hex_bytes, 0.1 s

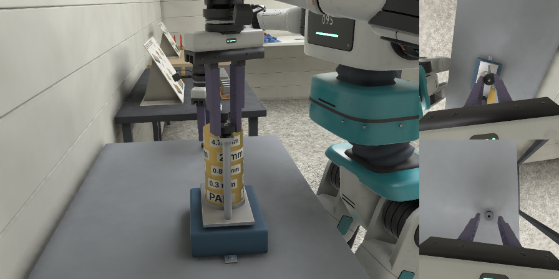R -31 423 1239, 0 100 -1, 23 1 97, 52. L 21 215 673, -1 100 0, -90 -1 -43, 30. Base. Camera 473, -1 34 94, 100 4 0

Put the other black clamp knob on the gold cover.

8008008008008008009847FC7FB8018037FBA92FFF800800800
